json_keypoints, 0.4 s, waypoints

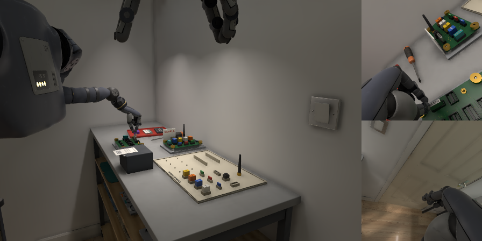R 400 -269 454, 0 0 -100, 100 0 0, 96, tips 15 -12 123, 21 106 124, 4 106 125, -13 107 122, -28 104 102. L 225 710 84, 0 -1 -100, -92 -38 0, 0, tips 15 -39 125, 17 -52 125, 7 -43 75, -10 -40 66, -21 -39 59. Base. Camera 390 -574 414, 6 97 -21, 100 -6 0
{"right": {"points": [400.0, -269.5, 573.6, 341.9, -269.4, 453.7, 457.9, -269.5, 453.6], "thumb": [15.0, -12.0, 123.1], "index": [21.1, 105.6, 124.2], "middle": [4.0, 106.3, 125.3], "ring": [-12.5, 106.7, 121.6], "little": [-28.1, 104.4, 102.2]}, "left": {"points": [224.7, 710.7, 204.1, 215.5, 706.2, 84.1, 234.0, 713.9, 84.1], "thumb": [15.0, -39.0, 124.6], "index": [16.7, -51.6, 125.5], "middle": [6.6, -43.1, 74.5], "ring": [-10.2, -40.3, 66.4], "little": [-21.2, -39.3, 59.5]}, "base": [0.0, 0.0, 0.000]}

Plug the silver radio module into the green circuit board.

{"right": {"points": [399.8, -269.8, 573.6, 341.7, -269.7, 453.6, 457.7, -269.8, 453.6]}, "left": {"points": [224.0, 711.2, 191.5, 214.8, 706.8, 71.5, 233.3, 714.4, 71.5], "thumb": [16.0, -44.0, 122.6], "index": [17.7, -46.6, 123.5], "middle": [6.6, -43.1, 71.5], "ring": [-10.2, -40.3, 63.4], "little": [-21.3, -39.3, 56.3]}}
